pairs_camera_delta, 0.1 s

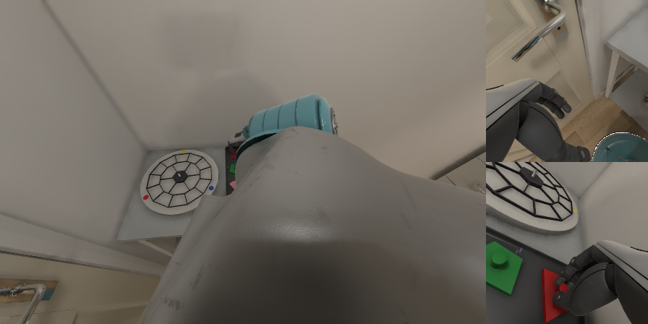R -35 -52 858, 0 62 78, -96 -22 17, 5, tips 16 35 124, 24 56 125, 6 55 125. L -296 387 331, 44 41 80, 90 -24 -37, 60, tips 15 -9 124, 21 -84 125, 4 -84 125. Base. Head -73 52. Camera 671, 0 -62 -78

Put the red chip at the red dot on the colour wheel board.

R: position x=+0 y=-11 z=-16 rotation rx=+0.0 ry=+0.3 rz=+0.4 grip=-5 thumb thumb_x=+1 thumb_y=+8 thumb_z=-2 index index_x=-1 index_y=-5 index_z=-2 middle middle_x=+0 middle_y=-4 middle_z=-2 | L: grip=+1 thumb thumb_x=+0 thumb_y=+0 thumb_z=+0 index index_x=+0 index_y=+0 index_z=+0 middle middle_x=+0 middle_y=+0 middle_z=+0 | base forward=+0 left=+0 turn_left=+0.0
